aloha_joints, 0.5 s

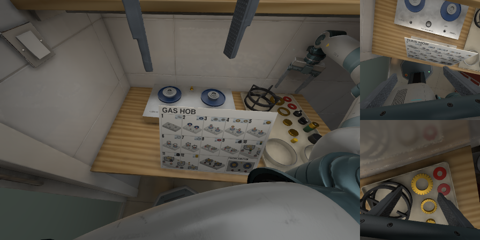R joints 88 74 -89 49 -89 89 -159, 518 -811 112, 0 1 -100, -71 -71 -1, 98. L joints 130 2 -69 99 -46 101 -71, 309 -95 495, 0 -1 -100, 0 -100 1, 128. Torso joints 668. Base. Camera 125 -24 585, 58 -16 -80, -27 -96 0
[2.266, 0.039, -1.200, 1.734, -0.806, 1.757, -1.232, 1.00, 1.542, 1.287, -1.556, 0.861, -1.559, 1.555, -2.781, 0.77, 0.668, 0.000, 0.000, 0.000]

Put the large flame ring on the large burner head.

[2.266, 0.040, -1.199, 1.735, -0.805, 1.757, -1.231, 1.00, 1.400, 1.262, -1.564, 0.809, -1.504, 1.413, -2.816, 0.77, 0.668, 0.000, 0.000, 0.000]
